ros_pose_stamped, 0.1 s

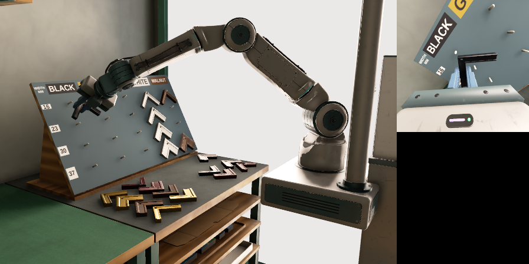R 721 420 279, 87 3 -50, -33 -71 -62, 15. Camera -277 1203 449, 55 -81 -20, -82 -57 1
pose: {position: {x: 0.7214, y: 0.4202, z: 0.2789}, orientation: {x: -0.803, y: 0.320, z: -0.461, w: 0.200}}
gripper: {position: 0.0149}

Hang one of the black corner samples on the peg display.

pose: {position: {x: 0.7317, y: 0.4298, z: 0.2807}, orientation: {x: -0.796, y: 0.318, z: -0.471, w: 0.207}}
gripper: {position: 0.0000}
